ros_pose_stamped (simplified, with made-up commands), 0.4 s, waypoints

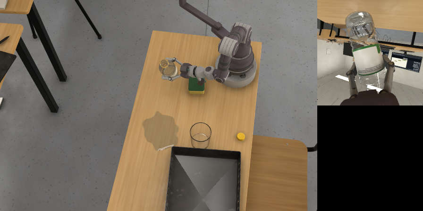R 265 -122 136, 44 -83 -34, 73 55 -40, 61. Camera 827 681 1546, -27 -43 -86, -78 62 -6
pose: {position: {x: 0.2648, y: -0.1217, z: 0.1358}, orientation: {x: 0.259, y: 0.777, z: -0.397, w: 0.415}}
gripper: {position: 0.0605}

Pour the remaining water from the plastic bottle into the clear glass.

pose: {position: {x: 0.3210, y: -0.0665, z: 0.1261}, orientation: {x: -0.006, y: 0.808, z: -0.349, w: 0.474}}
gripper: {position: 0.0590}
